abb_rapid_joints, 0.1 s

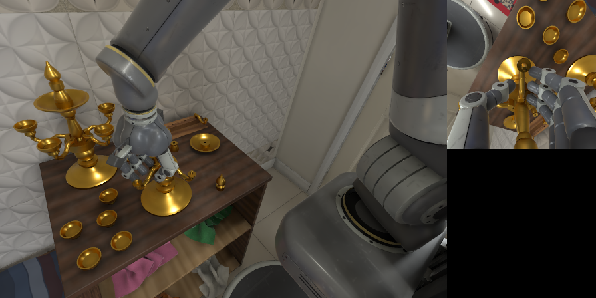R joints -64 21 -28 117 -5 46 -13, 457 290 165, 13 -2 -99, 83 55 9, 22, tips 0 -24 176, 30 21 178, 0 22 178, -30 22 178. Torso joints 736. Base. Camera 57 399 571, 59 -50 -63, -59 -80 8
MoveAbsJ [-63.7,21.3,-28.2,116.6,-5.0,46.0,-13.0], vmax, fine, tool0;
g_MoveTo 22.1;
Set_thumb [0.0,-23.7,175.7];
Set_index [30.3,21.5,177.9];
Set_middle [0.0,21.7,177.9];
Set_ring [-30.3,22.2,178.1];
Set_torso [735.8];
Set_base [0.0,0.0,0.0];

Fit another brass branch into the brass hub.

MoveAbsJ [-64.3,20.6,-29.1,115.1,-6.3,48.7,-11.5], vmax, fine, tool0;
g_MoveTo 21.7;
Set_thumb [0.0,-23.9,175.6];
Set_index [30.3,21.6,177.9];
Set_middle [0.0,20.7,177.9];
Set_ring [-30.3,20.6,178.4];
Set_base [0.1,0.0,0.0];
